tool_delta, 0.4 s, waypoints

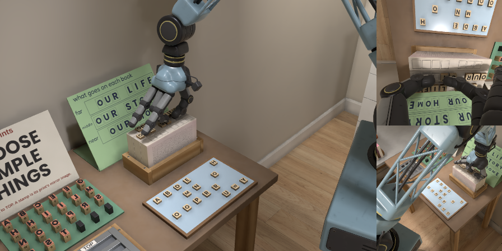R -68 691 1068, -10 99 -10, -70 -14 -70, 16, tips 0 -21 158, 30 124 158, 0 19 160, -30 122 159. Camera 1608, -1 56 83, 100 2 0

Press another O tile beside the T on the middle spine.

R540502476500500500501t500500499i500501499m500501500r500504497
